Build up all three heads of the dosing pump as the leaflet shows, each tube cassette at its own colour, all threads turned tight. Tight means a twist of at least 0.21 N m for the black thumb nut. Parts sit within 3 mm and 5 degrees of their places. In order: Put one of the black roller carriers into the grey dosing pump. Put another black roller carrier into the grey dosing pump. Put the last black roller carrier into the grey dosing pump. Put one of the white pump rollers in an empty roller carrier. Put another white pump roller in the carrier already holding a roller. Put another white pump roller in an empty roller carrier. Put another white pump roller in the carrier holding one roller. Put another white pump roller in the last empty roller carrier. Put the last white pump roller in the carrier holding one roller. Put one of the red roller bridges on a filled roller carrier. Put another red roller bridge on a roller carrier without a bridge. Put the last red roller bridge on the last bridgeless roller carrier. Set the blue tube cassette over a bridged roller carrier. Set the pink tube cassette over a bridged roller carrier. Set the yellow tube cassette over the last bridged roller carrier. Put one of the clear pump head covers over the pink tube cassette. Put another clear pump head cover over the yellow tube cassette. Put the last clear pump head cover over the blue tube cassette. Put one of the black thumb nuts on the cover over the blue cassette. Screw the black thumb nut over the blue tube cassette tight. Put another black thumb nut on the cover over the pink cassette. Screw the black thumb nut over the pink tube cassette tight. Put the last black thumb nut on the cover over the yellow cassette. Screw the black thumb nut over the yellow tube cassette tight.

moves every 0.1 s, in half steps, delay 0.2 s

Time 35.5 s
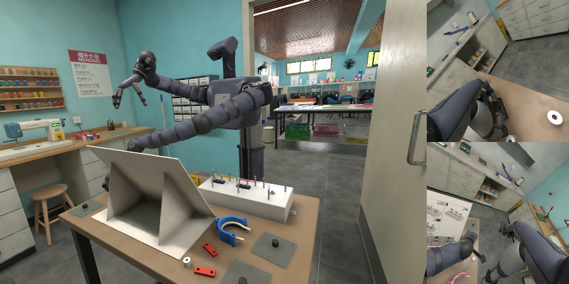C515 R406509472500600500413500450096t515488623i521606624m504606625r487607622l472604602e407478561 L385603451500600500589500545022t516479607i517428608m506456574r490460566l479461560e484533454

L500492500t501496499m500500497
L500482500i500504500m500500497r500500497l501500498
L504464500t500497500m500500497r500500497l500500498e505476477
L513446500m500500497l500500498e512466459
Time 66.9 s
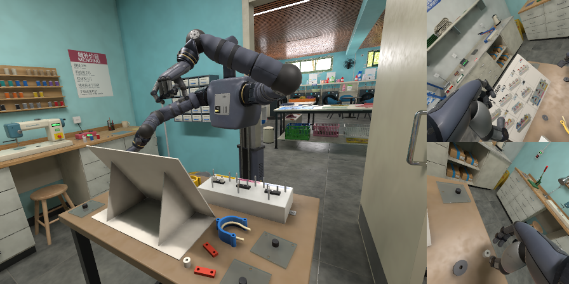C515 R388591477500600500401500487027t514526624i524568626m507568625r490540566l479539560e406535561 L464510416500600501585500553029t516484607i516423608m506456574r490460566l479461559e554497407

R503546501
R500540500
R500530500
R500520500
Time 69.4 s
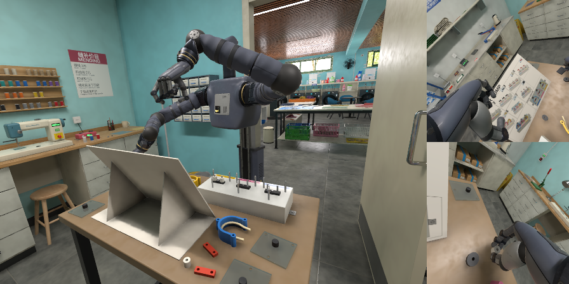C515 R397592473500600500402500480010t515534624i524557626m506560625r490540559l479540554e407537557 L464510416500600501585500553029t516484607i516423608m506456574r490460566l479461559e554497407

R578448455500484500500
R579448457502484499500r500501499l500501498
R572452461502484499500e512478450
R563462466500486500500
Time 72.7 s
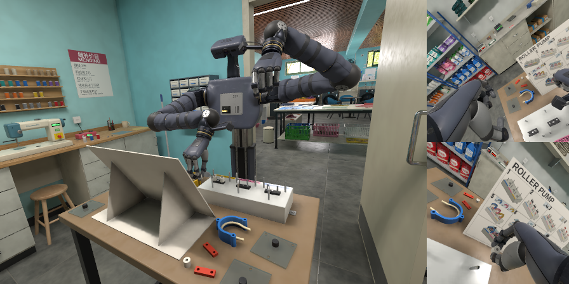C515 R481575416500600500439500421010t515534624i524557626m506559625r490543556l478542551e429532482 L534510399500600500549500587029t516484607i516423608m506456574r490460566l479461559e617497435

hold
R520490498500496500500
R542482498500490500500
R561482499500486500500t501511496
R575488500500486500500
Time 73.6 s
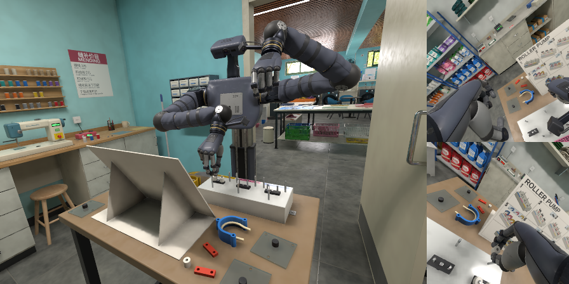C515 R500572416500600501450501414009t514534624i524557626m506560625r490543556l478542551e443531474 L534510399500600500549500587029t516484607i516423608m506456574r490460566l479461559e617497435

R581502502500484500500e551472477
R564504501499488498500e543480483
R547508502499492498500
R529512503500494500500
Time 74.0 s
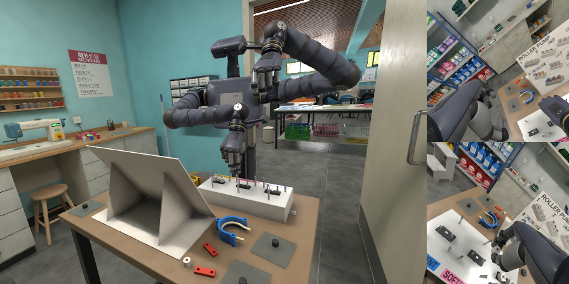C515 R519571416500600501461500408009t514534624i524557626m506560625r490543556l478542551e455526469 L534510399500600500549500587029t516484607i516423608m506456574r490460566l479461559e617497435

R512510500500496500500
hold
Rt503511497i499493497m500494498
hold
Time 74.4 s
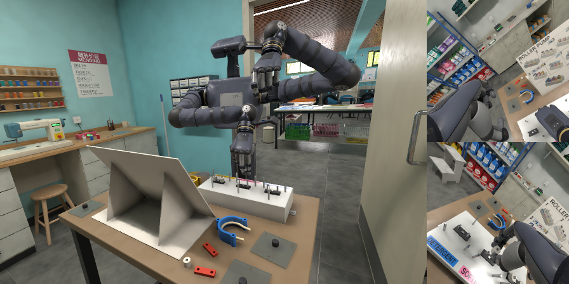C515 R524573416500600501464500407009t514534624i524557626m506560625r490543556l478542551e458527469 L534510399500600500549500587029t516484607i516423608m506456574r490460566l479461559e617497435

R501500502
R503508501
R504518498
R502522499
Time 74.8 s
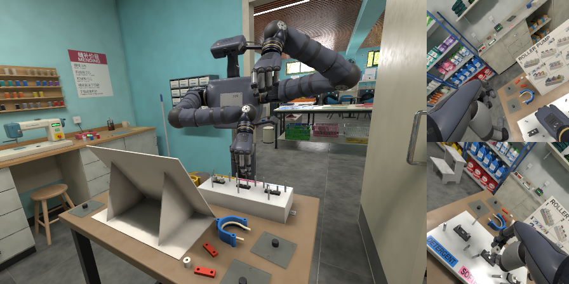C515 R524573416500600500464500407009t514533624i524556625m506559625r490543556l478542551e458527469 L534510399500600500549500587029t516484607i516423608m506456574r490460566l479461559e617497435

R500520500
R500516500
R500512500
R500512500
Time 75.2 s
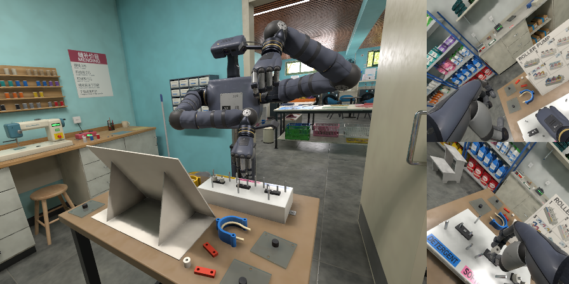C515 R525578416500600501464500407009t514533624i524556625m506559625r490543556l478542551e458530470 L534510399500600500549500587029t516484607i516423608m506456574r490460566l479461559e617497435

R500512500
hold
hold
hold
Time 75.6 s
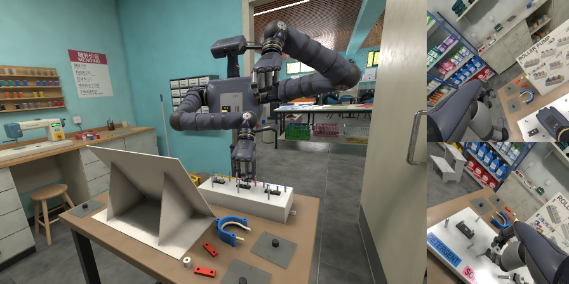C515 R525580416500600501464500407009t514533624i524556625m506559625r490543556l478542551e459531470 L534510399500600500549500587029t516484607i516423608m506456574r490460566l479461559e617497435

R499510503
R499520503
R500522500
R500516500
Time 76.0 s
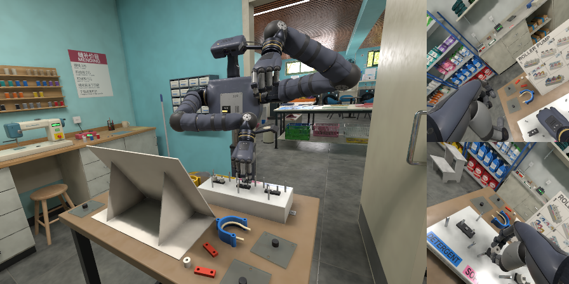C515 R525583416500600501464500407009t514533624i524556625m506559625r490543556l478542551e459532470 L534510399500600500549500587029t516484607i516423608m506456574r490460566l479461559e617497435

R500510500
R500506500t503509498i499495499m500496498
R500504500t501503499i500498499m500498499
Rt500499500i500501500m500501500
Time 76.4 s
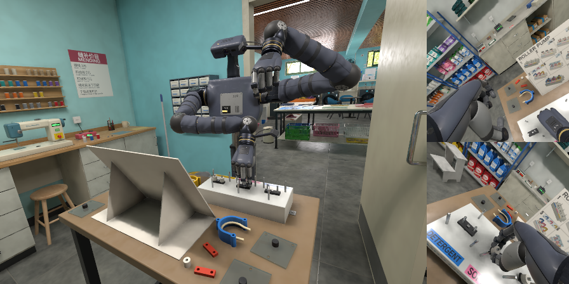C515 R525585416500600501464500407010t515533624i524556626m506559625r490543556l478542551e459534471 L534510399500600500549500587029t516484607i516423608m506456574r490460566l479461559e617497435

Rt500498500i500502500m500502500
Rt500497500i500504500m500504500
Rt500496500i500504500m500505500
Rt500496500i500508500m500505500r500498504l500498504
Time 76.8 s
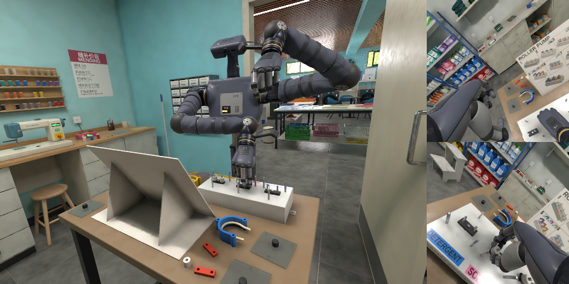C515 R525585416500600500464500407014t514530624i524558626m506561625r490543556l478542551e459534471 L534510399500600500549500587029t516484607i516423608m506456574r490460566l479461559e617497435

Rt501498500r500499503l500499503
Rr500498507l501498506
Ri499502500r500500504l501499503
Rl500500502
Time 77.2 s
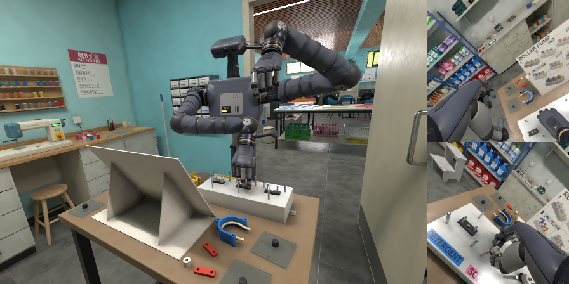C515 R525585416500600501464500407024t515527624i524566626m506566625r490541561l478540555e459534471 L534510399500600500549500587029t516484607i516423608m506456574r490460566l479461559e617497435

R500496500r500500502l500500502
R500492500r500500502
R500482500500494500500r500500502
R499474503500488500500t500499500i500501500m500502500r500500502l501500502e488480495
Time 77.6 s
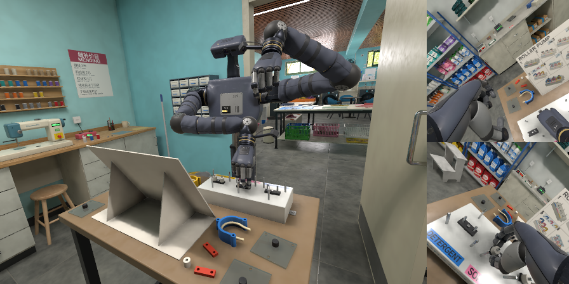C515 R525584416500600501465500406024t515527624i523567626m506566625r490541564l478539558e459533471 L534510399500600500549500587029t516484607i516423608m506456574r490460566l479461559e617497435

R499470503499478503500
R502470504500468504500r500499501
R503470505502464504500r500499501
R505472509502464504500
